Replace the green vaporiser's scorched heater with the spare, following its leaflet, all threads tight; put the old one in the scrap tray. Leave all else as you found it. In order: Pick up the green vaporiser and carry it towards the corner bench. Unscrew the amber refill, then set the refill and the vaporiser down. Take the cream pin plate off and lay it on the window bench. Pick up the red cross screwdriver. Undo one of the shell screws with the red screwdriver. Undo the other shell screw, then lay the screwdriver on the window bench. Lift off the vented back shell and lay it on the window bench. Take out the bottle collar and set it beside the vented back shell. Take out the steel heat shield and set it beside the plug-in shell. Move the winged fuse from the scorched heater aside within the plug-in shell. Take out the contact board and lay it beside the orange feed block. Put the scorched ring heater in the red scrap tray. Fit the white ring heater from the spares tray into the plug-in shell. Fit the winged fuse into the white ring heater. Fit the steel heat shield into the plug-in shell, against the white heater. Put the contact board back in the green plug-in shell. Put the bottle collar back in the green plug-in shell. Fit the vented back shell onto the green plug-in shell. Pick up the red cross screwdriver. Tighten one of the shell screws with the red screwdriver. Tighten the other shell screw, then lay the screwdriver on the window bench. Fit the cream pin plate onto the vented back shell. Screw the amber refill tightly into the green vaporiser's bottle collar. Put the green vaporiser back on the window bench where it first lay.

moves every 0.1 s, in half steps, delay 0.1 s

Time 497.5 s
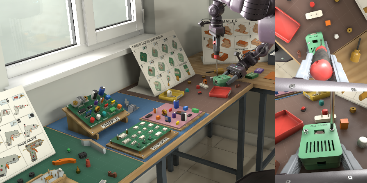C521 R607683744419545462457501590066e711589763 L599636747501600500467500594033e568543683

L503504492498398502500e508502507
L503504492498398500500e506500504
L502504494498398500500e506502504
L504504494498398500500e510498507
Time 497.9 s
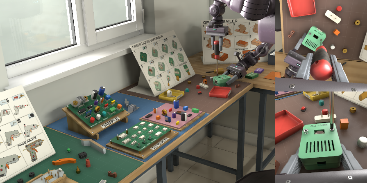C521 R607683744419545462457501590066e710589763 L600636746501600500410501544033e568543683

L504504496498398500500
L504504496498398500500e506508506
L504504496498404500500
L504504496500442500500
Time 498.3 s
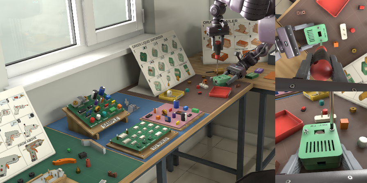C521 R607683744419545462457501590066e711589763 L601636746501600500405501469033e569544683

L500504496500480500500
hold
L500504496
L500502496
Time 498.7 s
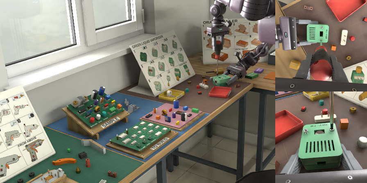C521 R607683744419545462457501590066e711589763 L601636746501600500408501461033e568545683

L500496496
L500488496500508500500e506486500
L498488496500548500500e510476501
L496492496500588500500e512474501
L496496496502604500500e514474501
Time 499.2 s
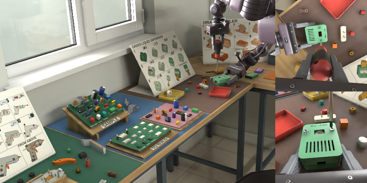C521 R607683744419545462457501590066e711589763 L600635746501600499400501496033e570540683

L496498496502606500500
L496498498502608500500
L496498500502608500500e520472504
L496498500500606500500
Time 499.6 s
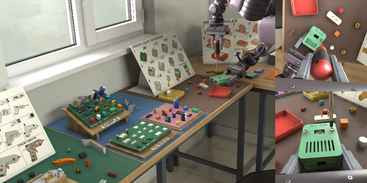C521 R607683744419545462457501590066e711589763 L600635746501600500429501571033e573534683

L496498500500608500500
L496498500502608500500e528472502
L498498502502608500500
L498496502502608500500e520488505
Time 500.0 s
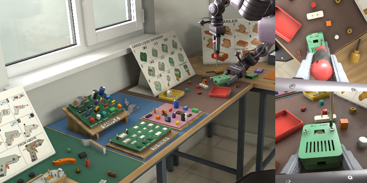C521 R607683744419545462457500590066e711589763 L599635747500600500505500600033e578527683

L500496502502606498500e504502504
L500498500500606498500e504506506
L500500500500608500500e508504507
L502500500502608500500e506506506
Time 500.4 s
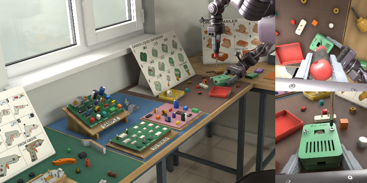C521 R607683744419545462457501590066e711589763 L599635748501600499577500564033e579527683

L504498500502608500500e506506506
L504498500502608500500e506506506
L504498498502608500500e502506504
L504498496500608498500e502506504
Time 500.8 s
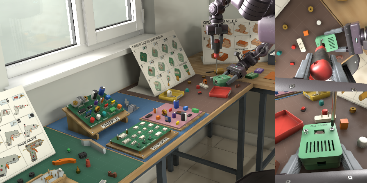C521 R607683744419545462457501590066e711589763 L600635749500600500599500485033e580527684

L504498496500608498500e506502504
L504498496502608500500e508500505
L504498494502608500500e504502502
L505498492500608500500e502502502
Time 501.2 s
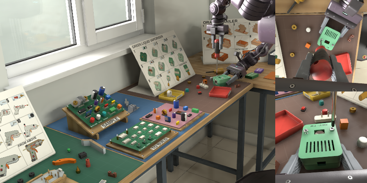C521 R607683744419545462457500590066e711589763 L601635749501600500556500417033e580527684

L503498492500600500500e506498502
L500498494500560500500
L500498496500520500500
hold
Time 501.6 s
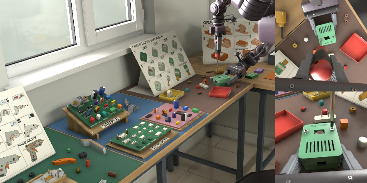C521 R607683744419545462457501590066e711589763 L601635748501600499511499401033e581526684

hold
L502500498
L502504498e494516506
L502508498e490522505
L500508496500494498500e490522505
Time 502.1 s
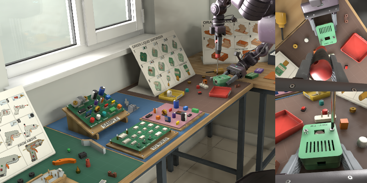C521 R607683744419545462457501590066e711589763 L602636748500600499511499401033e580528684

L498504500500456500500
L498504500500412500500
L496504500502394500500
L496502500502392500500
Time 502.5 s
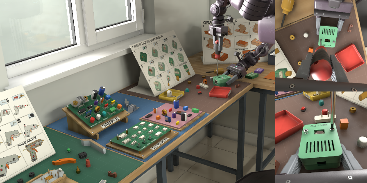C521 R607683744419545462457501591066e711589763 L601636749500600499561499421033e576533685

L494502500500392500500
L494502498500392500500
L494502498500390500500e488524501
L494502496500390500500
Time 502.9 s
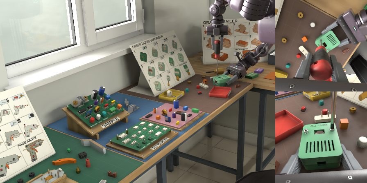C521 R607683744419545462457501590066e711589763 L600636749501600499600499492033e572539685

L494502494500392500500
L494502494500392500500e488526499
L496502494500392500500e500506502
L497502492498392502500e502498500
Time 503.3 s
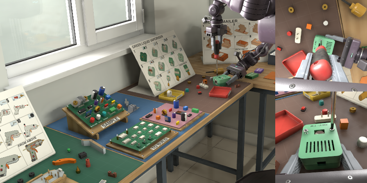C521 R607683744419545462457501590066e711589763 L599636748501600500573499568033e570543684

L499502492498392502500e502504502
L499502490498392500500e500500500
L499502490500392500500e498504500
L501502490498392500500e502504502
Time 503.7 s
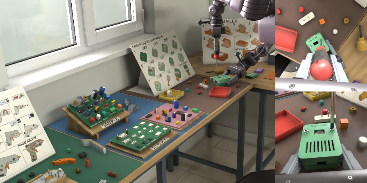C521 R607683744419545462457501590066e711589763 L599636747501600500499500600033e568543683

L503502492498392500500e504504504
L505502492498392500500e504504504
L505502492498392500500e506500504
L507502492498392500500e504506504
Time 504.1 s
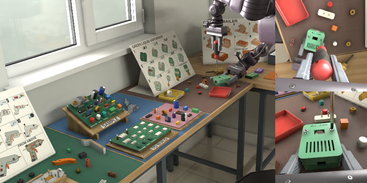C521 R607683744419545462457501590066e711589763 L600636747501600500426501567033e569542683

L506502494498390500500e504504504
L506502494498392500500e504506504
L506502496500392500500e506504504
L506502498500400500500
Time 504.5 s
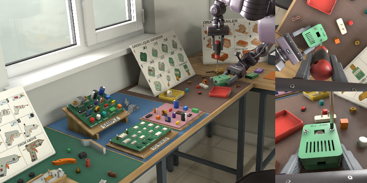C521 R607683744419545462457501590066e711589763 L601636746500600500401500489033e569543683

L502502498500438498500
hold
L500502496500498498500
hold
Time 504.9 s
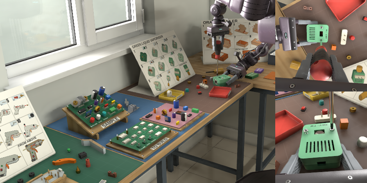C521 R607683744420545462457501590066e711589763 L601636747500600500407500462033e568545683

hold
L502494496
L502488496500508498500
L500488496500546498500e508478501
L496492496500588500500e514470501
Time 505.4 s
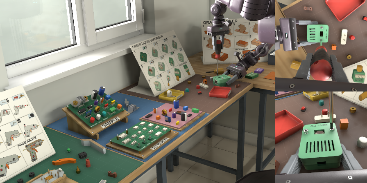C521 R607683744419545462457501590066e711589763 L601635747501600500405501469033e569542683

L494496496502606500500e514472501
L494498496502606500500
L494498498502606500500
L496498498500608500500e522472504
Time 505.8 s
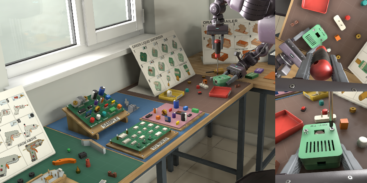C521 R607683744419545462457501590066e711589763 L600634746501600500407501537033e570537683

L496498500502608500500
L496498502502608500500
L496498502502608500500e528472504
L498498502502608500500
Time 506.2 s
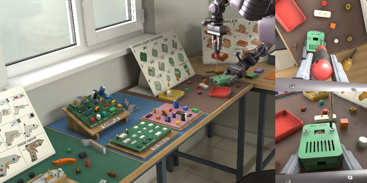C521 R607683744419545462457501590066e711589763 L599635747501600499476501597033e576529683

L498496500502606500500
L500498500500606500500e512498505
L500498502502608500500e504508506
L502500502502608500500e506506506
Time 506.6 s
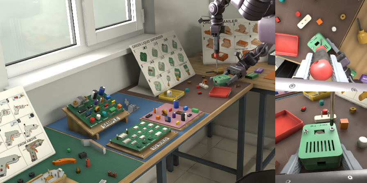C521 R607683744419545462457501590066e711589763 L599634748500600500546500589033e579527683

L504498500500608500500e508504507
L504498498500608500500e504508506
L504498498502608498500e502506504
L504498498502606498500e502506504
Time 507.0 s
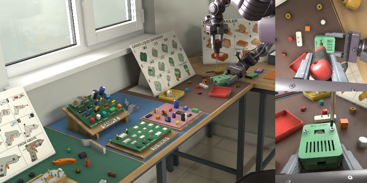C521 R607683744419545462457500590066e711589763 L600635749500600500599500515033e580527684

L504496498500608500500e506504506
L504498496500608500500e508502505
L504498496502608500500e504502502
L504498494502608500500e502502502
